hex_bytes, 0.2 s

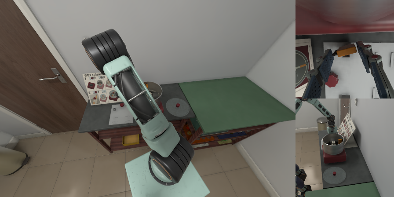R -148 644 514, 20 98 7, 36 -1 -93, 53. Base. Camera 712, 0 75 67, 100 0 0

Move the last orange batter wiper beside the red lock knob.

801800804800800800E6E800800800
